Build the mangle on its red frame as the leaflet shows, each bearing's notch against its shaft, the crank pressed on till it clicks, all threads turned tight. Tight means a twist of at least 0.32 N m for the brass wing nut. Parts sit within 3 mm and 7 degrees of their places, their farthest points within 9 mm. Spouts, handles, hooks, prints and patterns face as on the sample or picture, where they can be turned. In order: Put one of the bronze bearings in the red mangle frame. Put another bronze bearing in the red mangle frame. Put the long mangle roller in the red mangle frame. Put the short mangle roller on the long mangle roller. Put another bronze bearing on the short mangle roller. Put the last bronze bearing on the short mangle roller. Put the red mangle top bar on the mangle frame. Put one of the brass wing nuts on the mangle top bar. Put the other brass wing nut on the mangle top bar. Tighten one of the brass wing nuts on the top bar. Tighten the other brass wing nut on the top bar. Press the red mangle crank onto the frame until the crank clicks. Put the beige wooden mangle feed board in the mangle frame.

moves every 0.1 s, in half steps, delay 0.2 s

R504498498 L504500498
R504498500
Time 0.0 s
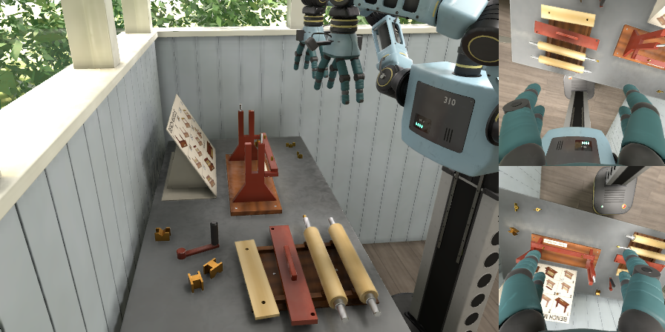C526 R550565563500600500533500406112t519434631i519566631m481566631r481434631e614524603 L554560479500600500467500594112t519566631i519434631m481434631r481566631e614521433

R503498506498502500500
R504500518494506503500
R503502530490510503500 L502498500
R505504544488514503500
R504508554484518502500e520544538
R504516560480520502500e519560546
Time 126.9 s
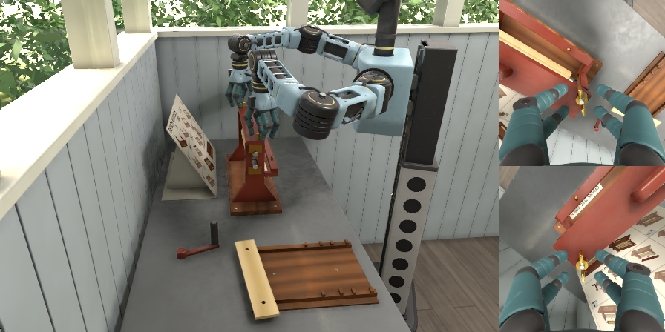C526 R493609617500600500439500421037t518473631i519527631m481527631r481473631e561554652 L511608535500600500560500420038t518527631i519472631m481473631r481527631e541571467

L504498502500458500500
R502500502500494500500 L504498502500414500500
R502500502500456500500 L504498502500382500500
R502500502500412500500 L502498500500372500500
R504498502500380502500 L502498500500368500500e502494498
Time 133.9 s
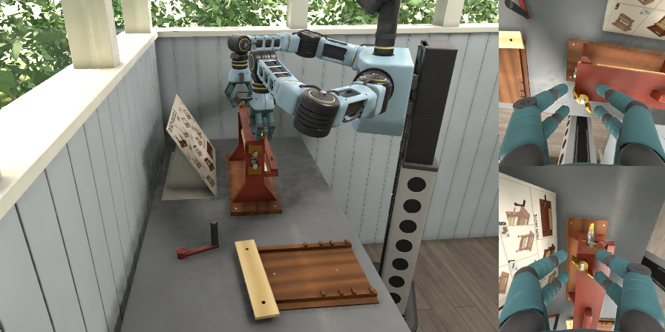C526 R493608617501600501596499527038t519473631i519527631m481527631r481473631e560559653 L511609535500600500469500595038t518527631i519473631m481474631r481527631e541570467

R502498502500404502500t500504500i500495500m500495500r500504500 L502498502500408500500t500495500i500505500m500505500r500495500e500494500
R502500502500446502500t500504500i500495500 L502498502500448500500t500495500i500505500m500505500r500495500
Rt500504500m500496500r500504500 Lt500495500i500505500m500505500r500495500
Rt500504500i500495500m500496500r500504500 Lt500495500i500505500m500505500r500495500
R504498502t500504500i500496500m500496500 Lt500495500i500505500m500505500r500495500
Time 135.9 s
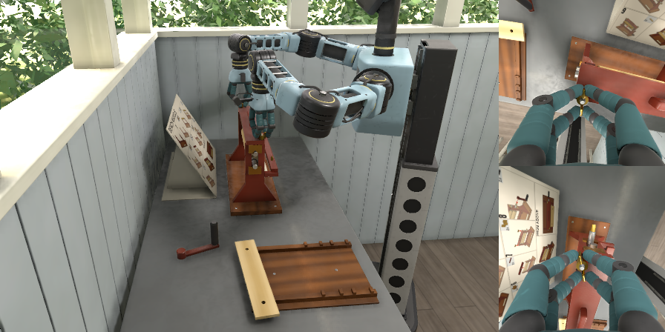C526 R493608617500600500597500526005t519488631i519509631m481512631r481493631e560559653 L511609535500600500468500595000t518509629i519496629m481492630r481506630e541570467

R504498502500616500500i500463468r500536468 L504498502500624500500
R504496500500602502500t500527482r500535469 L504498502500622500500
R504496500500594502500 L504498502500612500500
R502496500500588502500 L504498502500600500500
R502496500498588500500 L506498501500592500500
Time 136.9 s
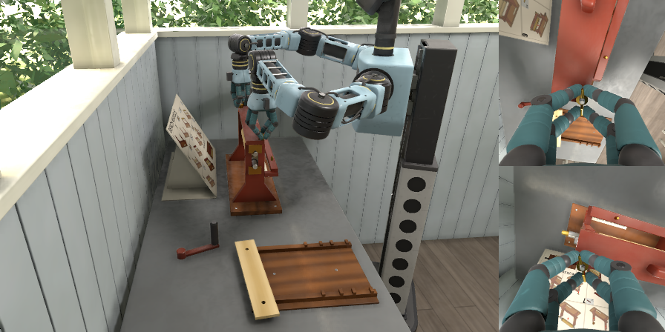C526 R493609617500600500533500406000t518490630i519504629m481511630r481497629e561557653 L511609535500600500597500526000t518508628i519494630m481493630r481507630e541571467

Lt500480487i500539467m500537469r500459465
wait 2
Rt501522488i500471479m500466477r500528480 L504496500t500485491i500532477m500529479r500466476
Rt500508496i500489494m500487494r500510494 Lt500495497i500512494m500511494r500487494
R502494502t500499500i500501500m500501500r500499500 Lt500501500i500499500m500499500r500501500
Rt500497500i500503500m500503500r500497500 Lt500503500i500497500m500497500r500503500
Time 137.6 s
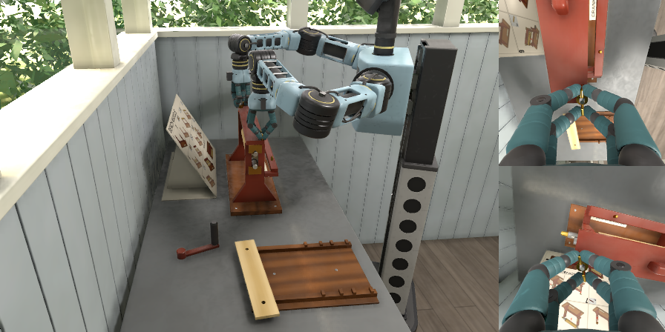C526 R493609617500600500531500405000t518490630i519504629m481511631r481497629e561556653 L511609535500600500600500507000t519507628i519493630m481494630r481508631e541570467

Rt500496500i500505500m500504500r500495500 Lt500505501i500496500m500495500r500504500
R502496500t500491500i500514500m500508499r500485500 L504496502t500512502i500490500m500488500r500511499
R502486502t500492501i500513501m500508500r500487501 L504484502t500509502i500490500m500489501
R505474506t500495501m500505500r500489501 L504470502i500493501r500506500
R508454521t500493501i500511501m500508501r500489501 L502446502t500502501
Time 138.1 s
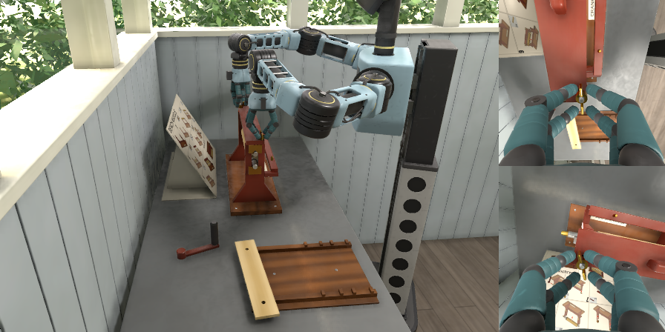C526 R493608617500600500530500405015t518482630i519514630m481518631r481487630e561556653 L511608535500600500600500506015t519516630i519485631m481485630r481516631e541570467

R514440541m500506500 L502430502
R521438562 L504430502
R524446576m500502500r500497500 L504442502
R524460570498500500500r500498500 L502464502500500500500
R518472554 L502482502
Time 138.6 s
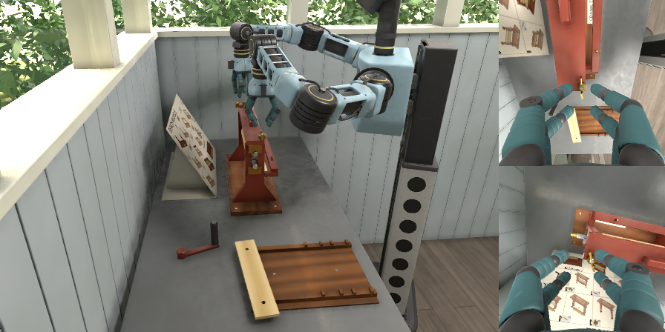C526 R495598623500600500530500405036t518474631i519526631m481527631r481474631e563552656 L511597535500600500600500506024t519520631i519480631m481480631r481520631e539567468

R511484531
hold
hold
hold
hold
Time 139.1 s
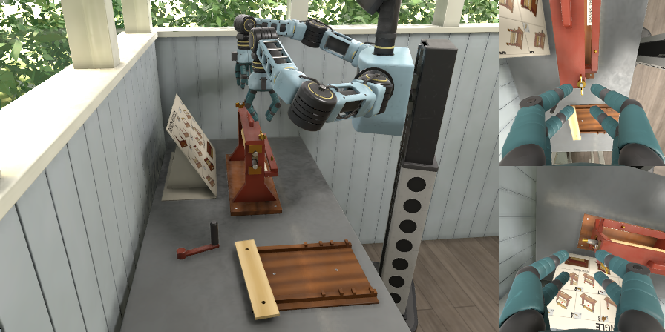C526 R497594632500600499530499405037t518474631i519527631m481527631r481473631e567550663 L511594535500600500600500506024t519520631i519479631m481480631r481520631e539566469

hold
B501502505
B502506514
B504511524
B505516533
B507520542
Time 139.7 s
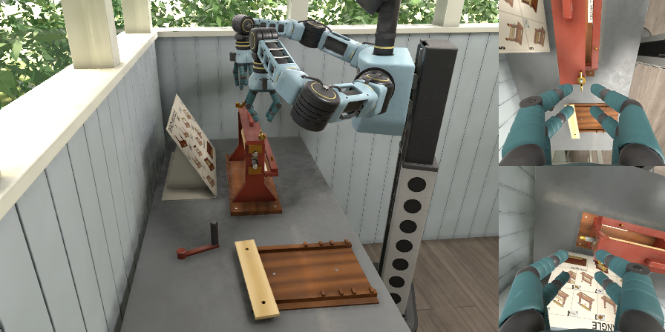C526 R495594628500600499533499405037t518474631i519527631m481527631r481473631e565550661 L511594532500600500600500508024t519520631i519479631m481480631r481520631e540566467

B508524550
B508527558
B509530565
B510533570
B510535574
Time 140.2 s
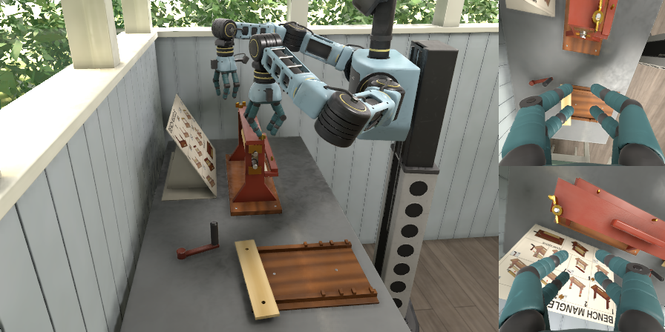C526 R479594592500600499549499413037t518474631i519527631m481527631r481473631e544550640 L512594500500600500596500526024t519520631i519479631m481480631r481520631e551566445

B510537578
B511538580
B511538581
B511537580
B511537579
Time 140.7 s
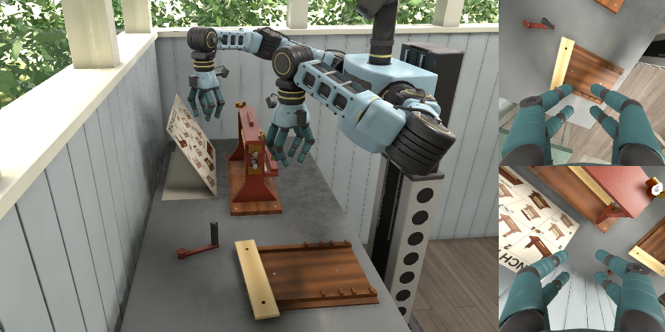C526 R468594532500600500572500431037t518474631i519527631m481527631r481473631e517550598 L527594454500600500585500553024t519520631i519479631m481480631r481520631e579566412

B510536576
B510534572
B509531567
B509528561
B508525553
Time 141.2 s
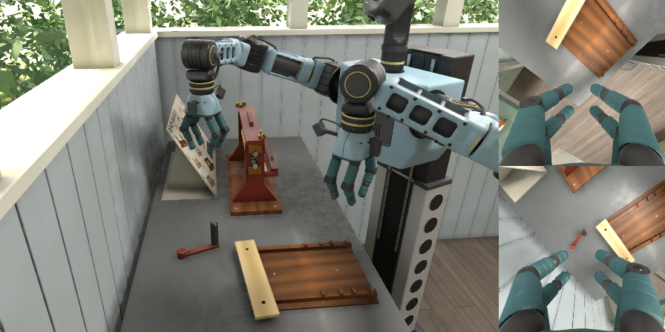C526 R475593472500600500589500454037t518474631i519527631m481527631r481473631e503550548 L553594414500600500566500575024t519520631i519479631m481480631r481520631e616566389

L501498506500500500500 B507521545
L498498504 B505517537
B504513528
B503508518
B502504508
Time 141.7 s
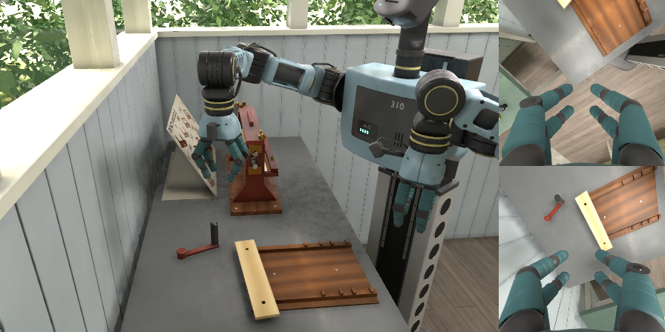C526 R487594437500600500596500471037t518474631i519527631m481527631r481473631e502550515 L575594393500600500552500585024t519520631i519479631m481480631r481520631e643566380

hold
hold
hold
hold
hold
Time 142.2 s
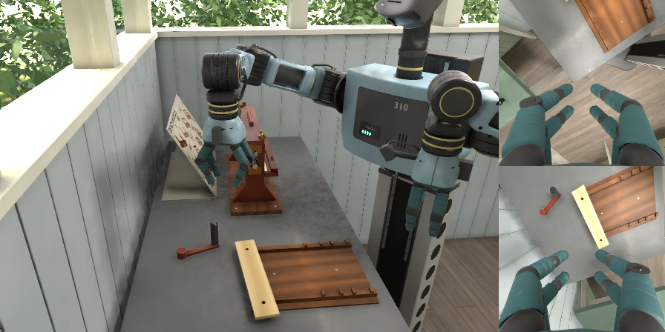C526 R489594433500600500596499473037t518474631i519527631m481527631r481473631e502550509 L577594392500600500550500586024t519520631i519479631m481480631r481520631e648566378

hold
L500498504
hold
hold
hold
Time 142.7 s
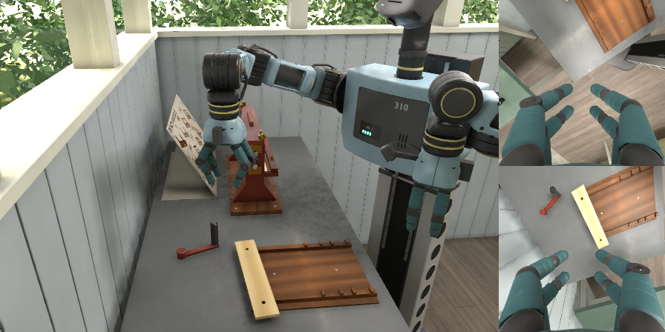C526 R489594433500600500596500473037t518474631i519527631m481527631r481473631e502550508 L578594391500600500550500586024t519520631i519479631m481480631r481520631e648566378

R497508508500490500500
R491518513500480500500
R482534524500462500500
R475548531500448500500
R470560537500436500500
R466568542498428500500
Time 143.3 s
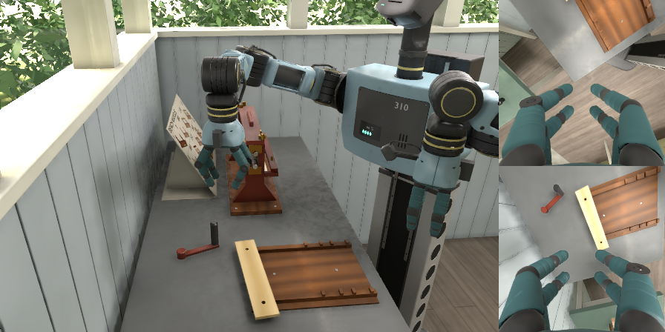C526 R488596435500600500598500483037t518474631i519527631m481527631r481473631e501552510 L578594391500600500550500586024t519520631i519479631m481480631r481520631e648566378

R465572544498424500500
R465574546500420500500
R465572546500420502500
R465572546500420502500
R463574544500420502500
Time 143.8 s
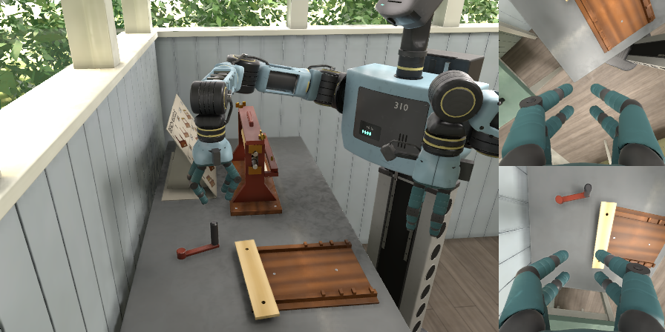C526 R482609442501600499596500528037t518474631i519527631m481527631r481473631e496559518 L578594391500600500550500586024t519520631i519479631m481480631r481520631e648566378

R463574544500420500500
R465574544500420500500
R465574544500420500500
R465574546498420502500
R465572544498420502500
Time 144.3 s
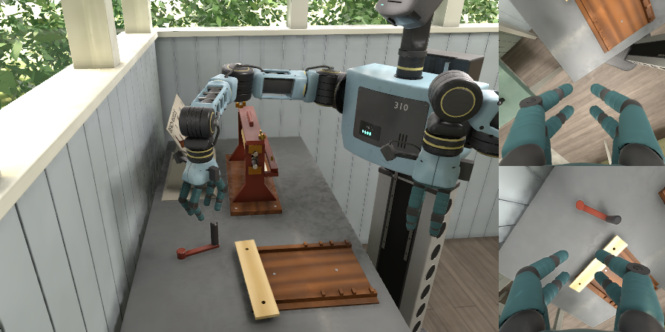C526 R473626452501600500560500580037t518474631i519527631m481527631r481473631e493567526 L578594391500600500550500586024t519520631i519479631m481480631r481520631e648566378

R465572544498420502500
R465574544500420500500
R465574544500420500500
R465572544500422502500e499522510
R468570540500428502500e501524508
